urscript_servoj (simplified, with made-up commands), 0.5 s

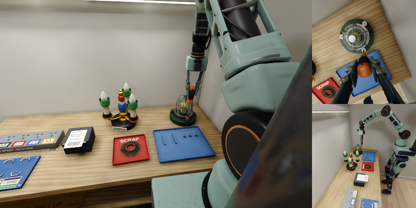R joints -3 45 -24 80 19 59 -12, 603 -117 236, 1 0 -100, -21 -98 0, 31. Torso joints 455. Base. Camera -87 187 580, 85 -13 -51, -14 -99 2
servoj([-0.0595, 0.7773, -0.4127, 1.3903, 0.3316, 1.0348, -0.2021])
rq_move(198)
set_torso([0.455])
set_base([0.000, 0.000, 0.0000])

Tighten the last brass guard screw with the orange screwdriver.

servoj([0.0934, 0.7515, -0.1583, 1.3800, 0.1221, 1.0170, -1.2428])
rq_move(254)
set_torso([0.456])
set_base([0.000, 0.000, 0.0002])
